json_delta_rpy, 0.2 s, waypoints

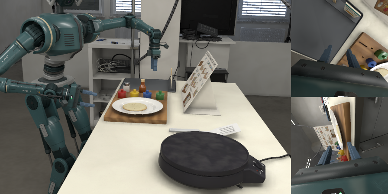R 362 -197 921, 83 51 -24, -20 -12 -97, 50. L 465 334 993, 0 -1 -100, 62 -78 0, 47. Base. Camera 1208 -1494 1432, -38 87 -30, 91 41 3

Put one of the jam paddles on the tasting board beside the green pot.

{"right": {"position": {"x": 0.2, "y": -0.2, "z": -0.4}, "rotation": {"roll": 0.0, "pitch": -0.1, "yaw": 0.0}}, "left": {"position": {"x": 23.2, "y": 38.3, "z": 0.0}, "rotation": {"roll": 0.4, "pitch": -0.6, "yaw": 21.5}, "grip": 0.24}, "base": {"forward": 0.0, "left": -0.1, "turn_left": 0.0}}
